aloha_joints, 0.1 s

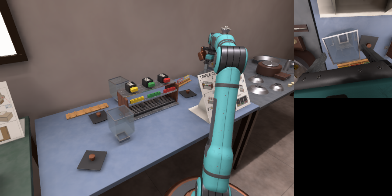R joints 59 21 76 0 83 -56, 473 -699 190, 0 0 -100, 5 100 0, 110. Base. Camera -47 526 668, 60 -62 -50, -72 -69 -1
[1.038, 0.371, 1.318, -0.001, 1.448, -0.983, 1.00, 0.000, 0.000, 0.000]

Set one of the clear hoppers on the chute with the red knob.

[1.037, 0.373, 1.361, -0.001, 1.402, -0.982, 1.00, 0.000, 0.000, 0.000]
